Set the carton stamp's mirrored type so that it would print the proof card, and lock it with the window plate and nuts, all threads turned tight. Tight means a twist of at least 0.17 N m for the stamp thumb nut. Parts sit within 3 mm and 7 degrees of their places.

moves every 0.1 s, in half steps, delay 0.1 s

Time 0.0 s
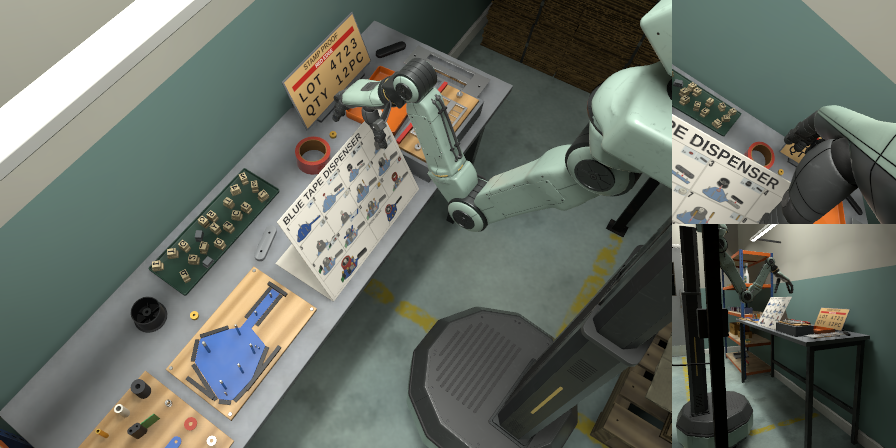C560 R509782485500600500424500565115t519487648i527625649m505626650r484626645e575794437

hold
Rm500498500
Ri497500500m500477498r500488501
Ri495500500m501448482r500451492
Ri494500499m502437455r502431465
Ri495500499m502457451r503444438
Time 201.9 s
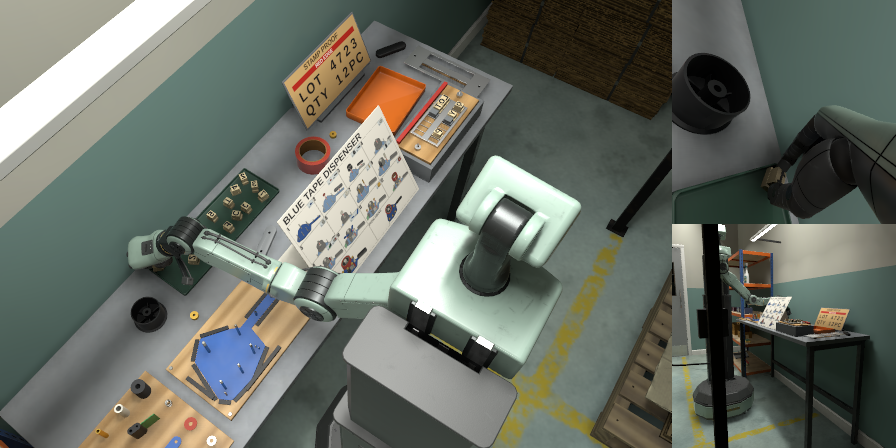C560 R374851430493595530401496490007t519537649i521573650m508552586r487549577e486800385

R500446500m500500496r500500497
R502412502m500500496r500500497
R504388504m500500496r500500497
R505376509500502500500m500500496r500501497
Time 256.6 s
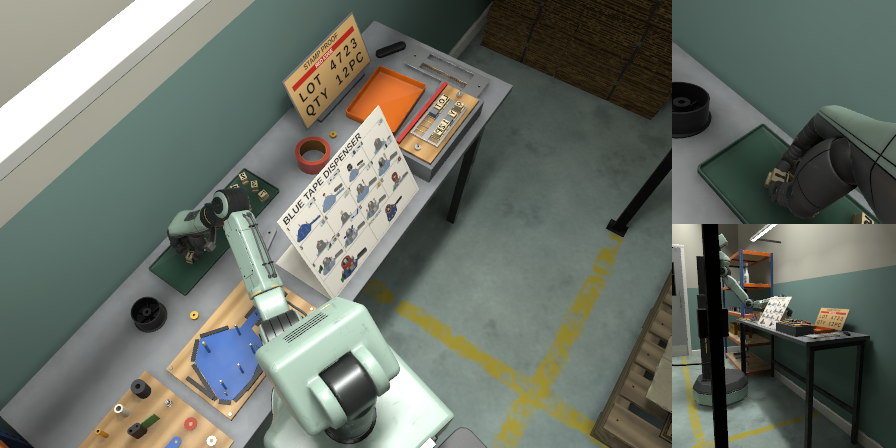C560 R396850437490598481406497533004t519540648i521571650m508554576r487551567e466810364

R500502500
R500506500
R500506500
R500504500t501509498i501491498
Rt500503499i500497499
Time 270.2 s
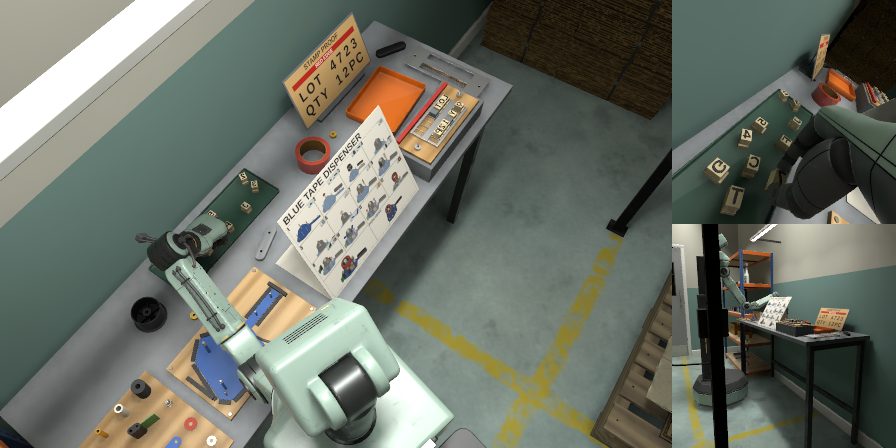C560 R410844439493600506550498587007t519537649i521573650m508554576r487551568e456817346

R498524500
hold
hold
hold
R502504500
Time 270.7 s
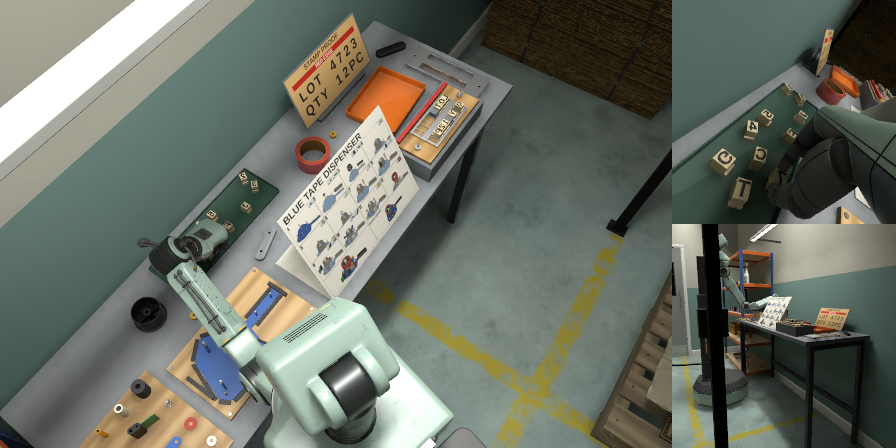C560 R409850439493600506549498587007t519537649i521573650m508554576r487551568e457818345

R500508500
R500506500
R500504500t501509498i501491498
Rt500503499i500497499
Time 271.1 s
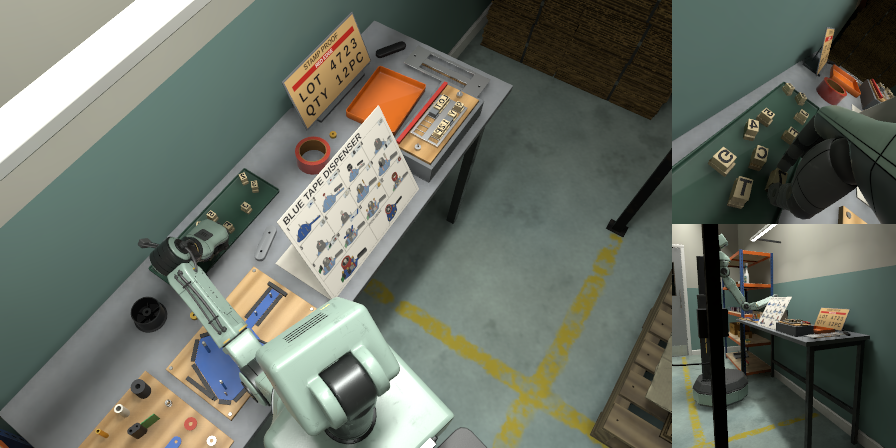C560 R409851439493600506549498587007t519537649i521573650m508554576r487551568e457818345

Rt500499500i500500499
Ri500501500
Rt500499500
Rt500499500i500501500
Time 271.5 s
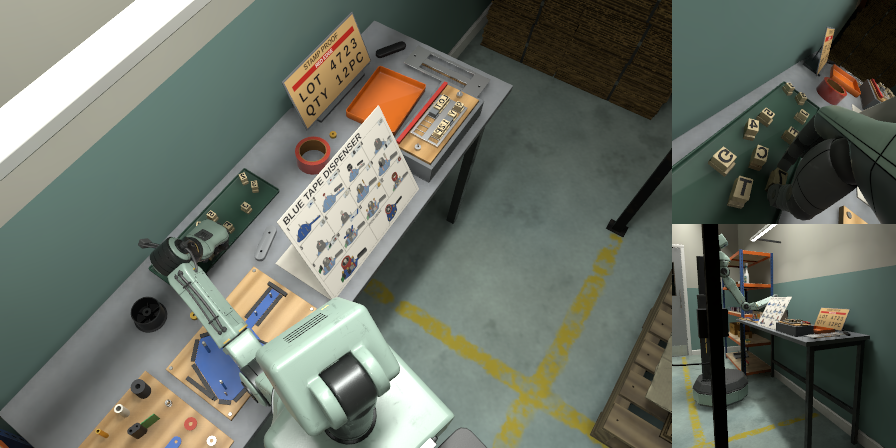C560 R409851439493600506549498587010t519536649i521575650m508554575r487551568e457818345

Rt500497500i499502500
Rt500497500i499503500
Rt500498500m500500502r500499502
R500500500500498502500t501500500i500502500m500499506r500498506
R500498500m500499505r500497508
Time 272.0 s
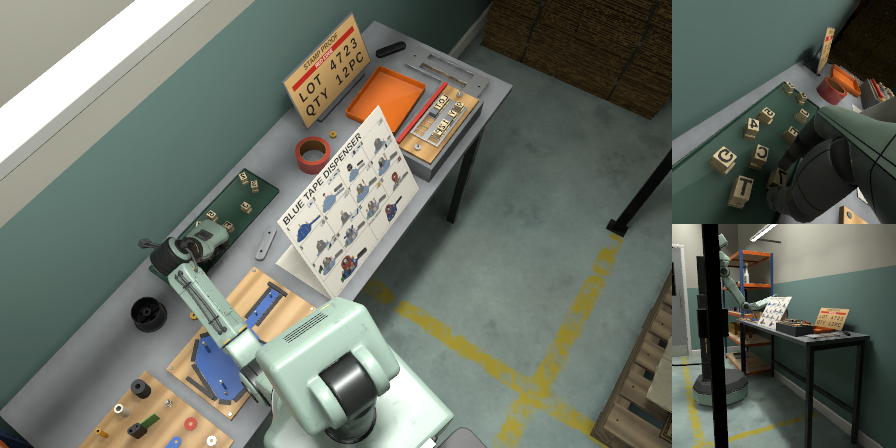C560 R409851439493600506549499587014t519532649i520578650m508554577r487551569e457818345

R500492500500500500500m500499508r500498507
R500486500m500500505r500500505
R500478500m500501505r500500503
R502472502i500501500m500500503r500500502
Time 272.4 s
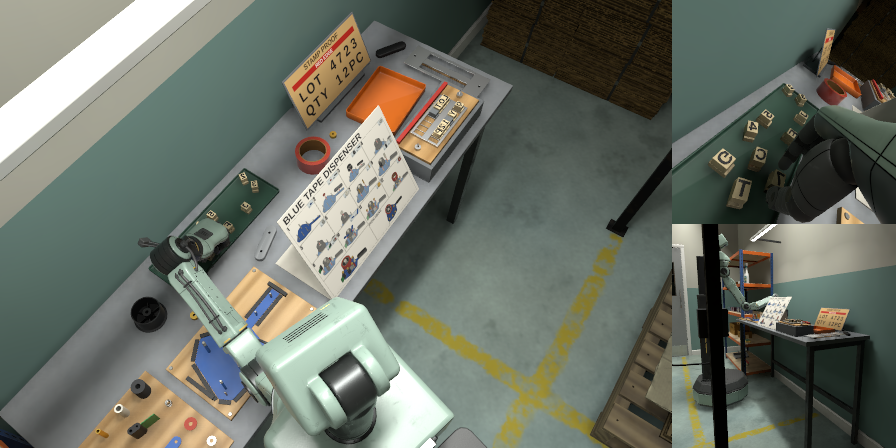C560 R409850439492600506549499587014t520533649i521579650m508552585r487548577e457818345

R508470517498494496500m499500503
R518472538495488491500m499500502r500500501
R531478570493478485500m500500502
R542484597494470479500
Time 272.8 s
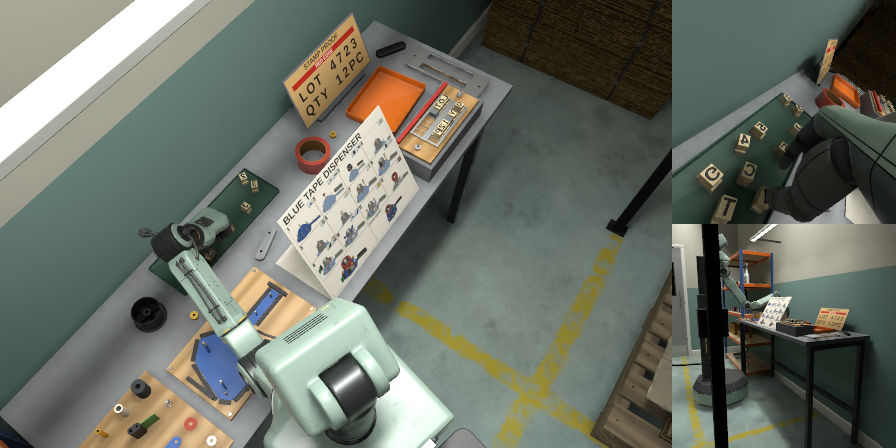C560 R412843445497600503543499590014t520533649i521580650m508552588r487548580e456815349

R549490610495466475500m500500501
R553492612495464473500
R553494612499464474500
R551496610500464476500
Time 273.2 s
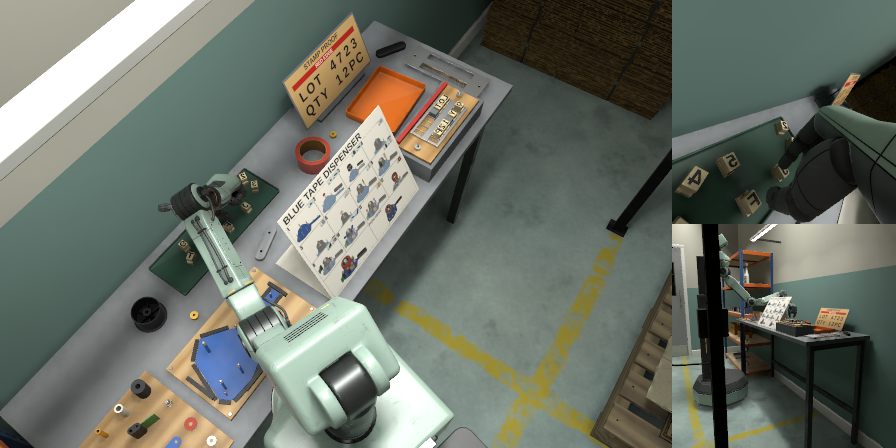C560 R422841466514599499521498598014t520533649i521580650m508552590r487548580e456806365

R548500601502464476500
R543508589504468480500
R528518559505480486500
R513524530505490494500
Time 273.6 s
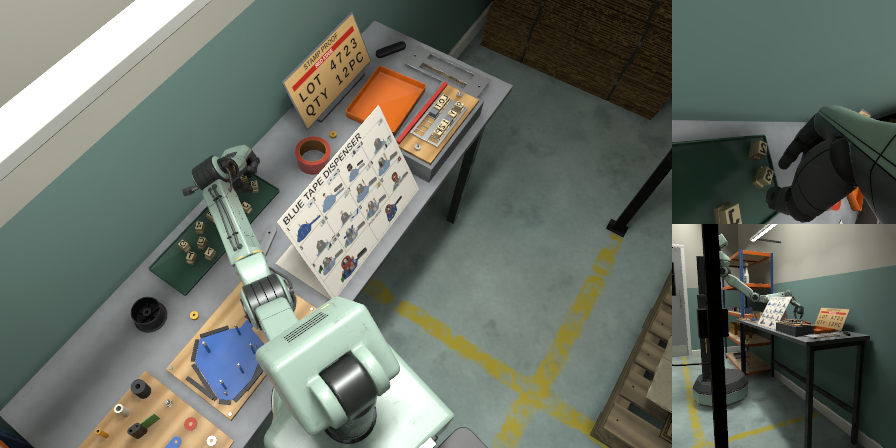C560 R433841488531595504494497600014t520533649i521580650m508552590r487548580e458794378

R503518510504494498500
R500506502
R500500498502500500500
R500500500
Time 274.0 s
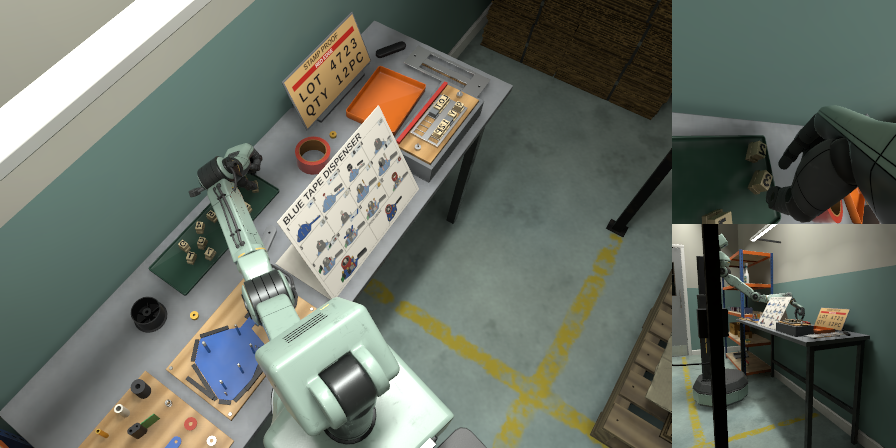C560 R435844493534594508489496599014t520533649i521580650m508552590r487548580e459792380

hold
R498502500
R498508500
R498514498500502500500
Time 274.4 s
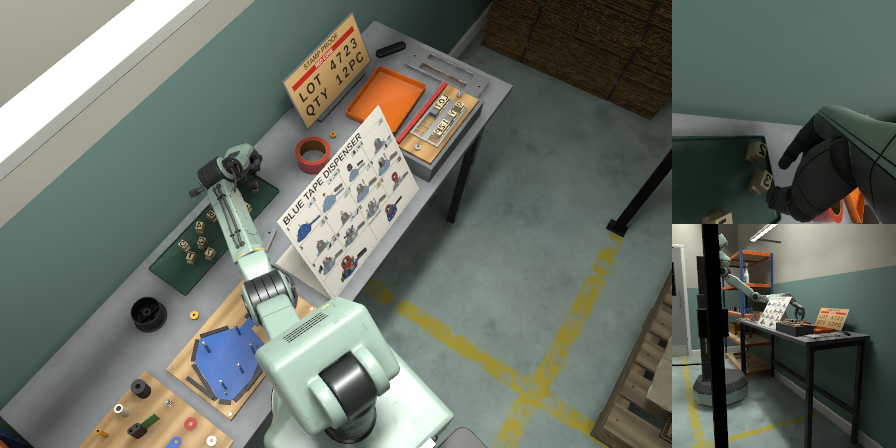C560 R435845493533594508489495599014t520533649i521580650m508552590r487548580e459792380

R498518500
R498520500
R500518500
R500514500t500501500i500497500
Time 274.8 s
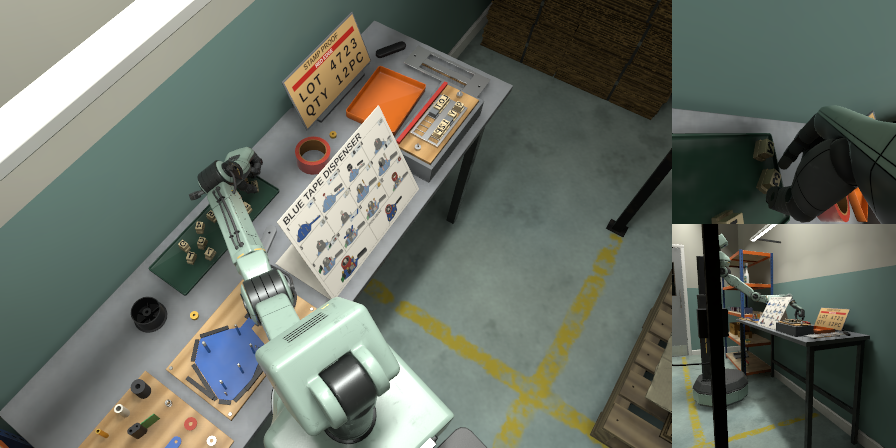C560 R435848492534594507490496599014t520533649i521580650m508552590r487548580e458792380

R500510500t500505500i500494500
R500508500i500494500
R500504500t499504500i500495500
Rt499500500
